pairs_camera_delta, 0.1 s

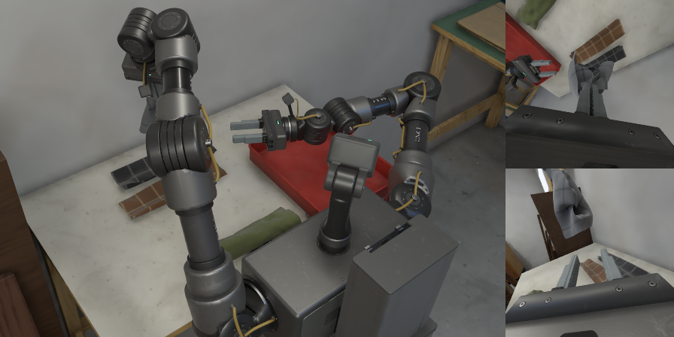R -42 -92 1582, -99 8 -13, -15 -68 71, 40. L -208 -166 1390, 5 47 88, -98 -16 13, 3. Base. Camera 1212, 3 -72 -69

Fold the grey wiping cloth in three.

R: position x=-2 y=+1 z=+0 rotation rx=+0.0 ry=+0.5 rz=+0.5 | L: position x=+0 y=-1 z=+2 rotation rx=+0.2 ry=-1.3 rz=-1.9 grip=+2 | base forward=+0 left=+0 turn_left=+0.0
